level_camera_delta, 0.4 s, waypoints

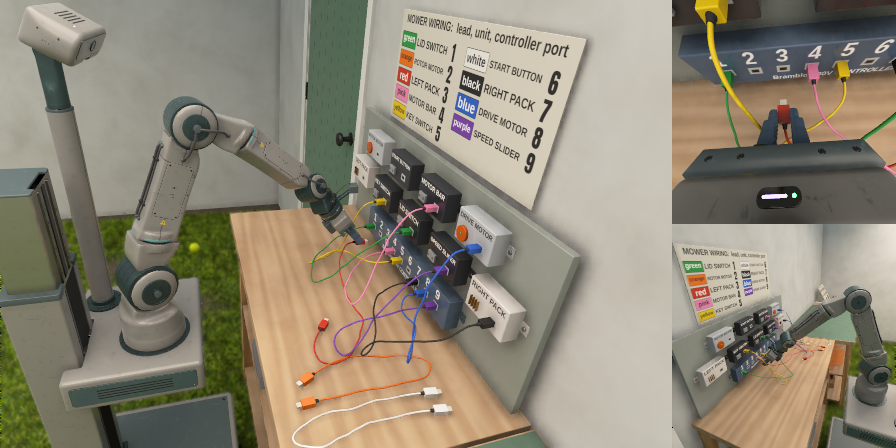R 110 644 1097, 63 75 20, 31 -1 -95, 17. Base. Camera 1562, 4 48 88, 100 -7 0

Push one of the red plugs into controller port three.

R541513511500500499483 B500500500
